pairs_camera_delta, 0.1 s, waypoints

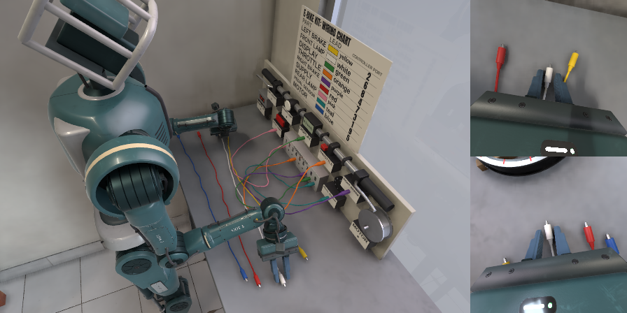R 137 353 915, 16 97 19, -96 20 -21, 23. L -66 -106 1384, -15 19 97, 96 -18 19, 23. Base. Camera 908, 0 -71 -70

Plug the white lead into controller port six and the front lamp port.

R: position x=-1 y=+2 z=+1 rotation rx=+0.0 ry=-0.2 rz=+0.2 grip=-23 | L: position x=+0 y=+2 z=+1 rotation rx=-0.3 ry=-0.1 rz=+0.3 grip=-23
